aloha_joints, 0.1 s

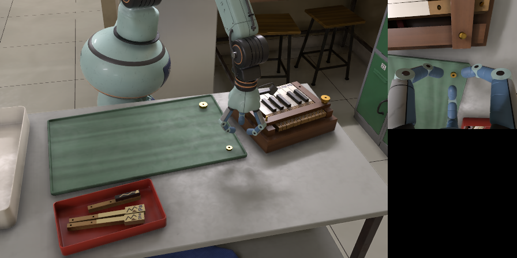R joints 54 40 89 10 46 33, 303 -459 65, 0 0 -100, -8 -100 0, 37, tips 0 -27 133, 23 13 133, -23 13 133. Torso joints 251. Base. Camera 192 -1398 818, -2 78 -63, 100 4 1
[0.950, 0.701, 1.550, 0.175, 0.805, 0.581, 0.26, 0.000, -0.027, 0.133, 0.023, 0.013, 0.133, -0.023, 0.013, 0.133, 0.251, 0.000, 0.000, 0.000]

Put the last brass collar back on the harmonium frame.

[0.964, 0.732, 1.560, 0.186, 0.767, 0.437, 0.27, 0.000, -0.027, 0.133, 0.024, 0.013, 0.133, -0.023, 0.013, 0.132, 0.251, 0.000, 0.000, 0.000]
